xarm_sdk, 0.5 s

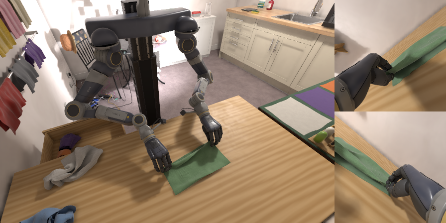R 546 -119 803, 49 8 -87, 85 15 50, 0, tips 16 43 122, 21 56 125, 4 54 124, -13 52 122, -28 53 109. L 524 134 804, 50 -2 -87, -86 3 -50, 0, tips 15 -43 123, 21 -55 125, 4 -54 124, -13 -50 122, -27 -52 109. Base. Camera 872 -241 1449, -69 28 -67, 40 92 -3
right.set_servo_cartesian([546.0, -118.6, 803.1, 150.0, 0.3, 99.9])
right.set_gripper_position(0)
right.move_thumb(15.8, 43.2, 122.3)
right.move_index(21.2, 56.1, 125.1)
right.move_middle(4.1, 54.4, 124.4)
right.move_ring(-12.6, 51.8, 121.6)
right.move_little(-28.0, 53.5, 109.2)
left.set_servo_cartesian([524.0, 134.1, 803.7, -149.9, -0.2, -92.2])
left.set_gripper_position(0)
left.move_thumb(14.7, -42.6, 122.7)
left.move_index(21.0, -55.0, 125.4)
left.move_middle(3.7, -53.7, 124.4)
left.move_ring(-12.6, -49.9, 121.8)
left.move_little(-27.2, -51.7, 109.5)
base.move(0.0, 0.0, 0.0)

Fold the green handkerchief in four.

right.set_servo_cartesian([544.8, -119.5, 803.3, 150.1, 0.3, 99.9])
right.set_gripper_position(93)
right.move_thumb(14.7, 34.3, 124.5)
right.move_index(21.3, 59.2, 125.1)
right.move_middle(4.1, 59.4, 125.5)
right.move_ring(-12.6, 59.9, 121.6)
right.move_little(-28.0, 61.8, 109.2)
left.set_servo_cartesian([524.0, 134.2, 804.1, -149.9, -0.2, -92.3])
left.set_gripper_position(91)
left.move_thumb(14.7, -33.9, 124.9)
left.move_index(21.2, -59.2, 125.5)
left.move_middle(3.7, -59.4, 125.5)
left.move_ring(-12.6, -60.2, 121.7)
left.move_little(-27.9, -62.1, 109.4)
